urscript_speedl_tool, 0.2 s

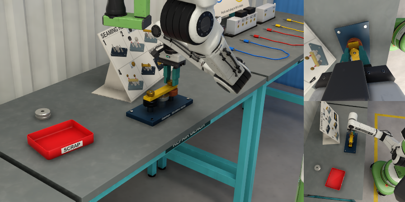R 86 697 1645, 0 100 0, 77 0 -64, 29. Base. Camera 797, 1 43 90, 100 -1 0

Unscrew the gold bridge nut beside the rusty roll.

speedl(in_tool([0.001, 0.002, 0.002, -0.02, -0.02, -2.07]), a=5)
rq_move(198)
set_base([0.000, 0.000, 0.00])
